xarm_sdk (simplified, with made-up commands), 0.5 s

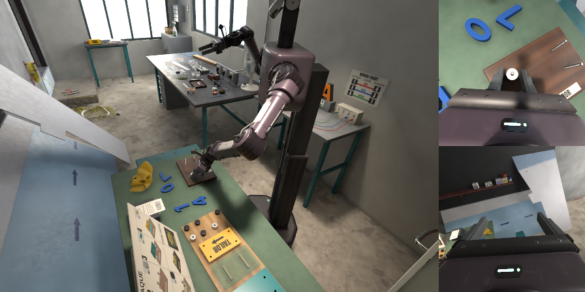R 451 -312 588, 93 23 -29, 23 -97 -2, 110. L 479 157 40, 57 -9 -82, -16 -99 0, 37. Base. Camera 334 1091 878, 0 -82 -57, -100 -2 2
right.set_servo_cartesian([451.4, -312.2, 587.8, -175.8, -72.8, 9.4])
right.set_gripper_position(850)
left.set_servo_cartesian([479.1, 157.2, 39.5, -179.9, -34.9, -9.1])
left.set_gripper_position(283)
base.move(0.0, 0.0, 0.0)

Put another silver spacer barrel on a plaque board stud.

right.set_servo_cartesian([451.3, -312.5, 587.8, -175.9, -72.8, 9.5])
left.set_servo_cartesian([465.5, 194.0, 103.5, -179.8, -34.9, 1.4])
base.move(0.0, -0.1, 0.0)
